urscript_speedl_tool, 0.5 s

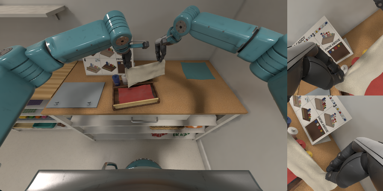R 88 298 497, 0 100 1, -44 -1 90, 0, tips 15 33 124, 21 45 124, 7 44 124. L -82 298 433, 0 100 1, 20 1 -98, 0, tips 15 -39 124, 22 -46 124, 3 -44 124. Base. Head 0 52. Camera 1359, 0 79 62, 100 0 0

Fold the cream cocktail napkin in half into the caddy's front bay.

speedl(in_tool([0.067, -0.053, 0.034, 0.01, 0.00, 0.03]), a=5) # right
rq_move(255) # right
set_thumb([0.000, 0.000, 0.000]) # right
set_index([0.000, 0.000, 0.000]) # right
set_middle([0.000, 0.000, 0.000]) # right
speedl(in_tool([-0.056, 0.040, 0.030, -0.01, 0.00, 0.07]), a=5) # left
rq_move(255) # left
set_thumb([0.000, 0.000, 0.000]) # left
set_index([0.000, 0.000, 0.000]) # left
set_middle([0.000, 0.000, 0.000]) # left
set_base([0.000, 0.000, 0.000])
set_head([0.00, 0.00])
